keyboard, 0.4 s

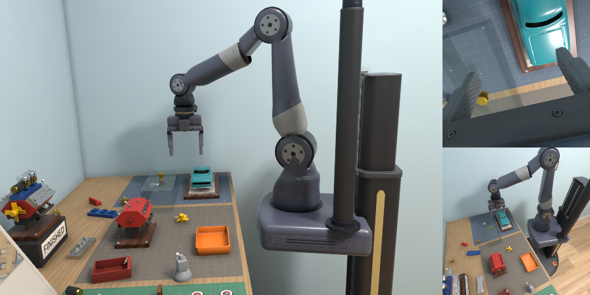R -128 282 1196, -1 100 0, 100 1 3, 88. Base. Camera 426, -1 22 97, 100 3 0

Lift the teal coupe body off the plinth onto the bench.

> d40 f15 w35
